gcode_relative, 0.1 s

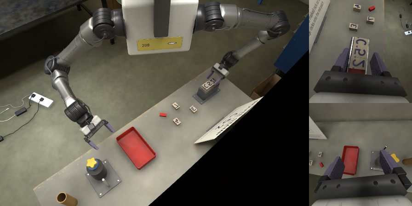R 432 -297 318, 53 56 -64, 72 -69 0, 94. L 26 357 134, 43 -66 -61, -84 -54 0, 58. Base. Camera 844 -114 1251, -52 6 -85, 11 99 0

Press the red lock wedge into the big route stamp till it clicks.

T2 G91 G1 X6.9 Y-14.2 Z11.2 A1.3 B0.9 C1.0 S57.8
